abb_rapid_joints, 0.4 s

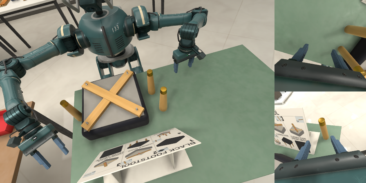R joints 106 51 -105 79 -78 40 0, 670 -268 233, 68 36 -64, 44 -90 -4, 65. L joints 78 79 -59 119 -83 108 -129, 358 359 192, 0 0 -100, 17 -99 0, 75. Torso joints 258. Base. Camera 834 88 752, -58 0 -81, 21 97 -14
T_ROB_R: MoveAbsJ [106.0,51.4,-105.0,79.2,-77.8,39.5,0.3], vmax, fine, tool0;
T_ROB_R: g_MoveTo 65.3;
T_ROB_L: MoveAbsJ [78.0,78.6,-59.3,119.1,-83.1,107.6,-129.3], vmax, fine, tool0;
T_ROB_L: g_MoveTo 74.6;
Set_torso [258.1];
Set_base [0.0,0.0,0.0];

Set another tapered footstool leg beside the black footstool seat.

T_ROB_R: MoveAbsJ [96.7,41.1,-95.1,57.4,-65.4,40.3,-24.5], vmax, fine, tool0;
Set_base [-0.1,0.3,0.0];
